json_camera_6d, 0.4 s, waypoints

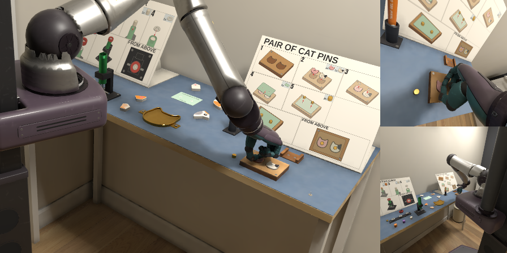R 187 94 1282, -8 87 48, 86 -18 47, 0, tips 17 38 106, 19 53 107, 7 43 72, -10 40 65, -21 40 58. Base. Camera 675, 11 -88 -47
{"arm": {"position": [0.187, 0.094, 1.282], "rotation": [-0.496, -0.455, 0.740, 0.865, -0.181, 0.468], "gripper": 0.000, "thumb": [0.017, 0.038, 0.106], "index": [0.019, 0.053, 0.107], "middle": [0.007, 0.043, 0.072], "ring": [-0.010, 0.040, 0.065], "little": [-0.021, 0.040, 0.058]}, "base": [0.000, 0.000, 0.000]}

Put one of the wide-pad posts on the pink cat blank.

{"arm": {"position": [0.187, 0.094, 1.282], "rotation": [-0.498, -0.451, 0.741, 0.864, -0.184, 0.469], "gripper": 0.003, "thumb": [0.017, 0.033, 0.107], "index": [0.018, 0.061, 0.108], "middle": [0.007, 0.043, 0.074], "ring": [-0.010, 0.040, 0.065], "little": [-0.021, 0.040, 0.059]}, "base": [0.000, 0.000, 0.000]}
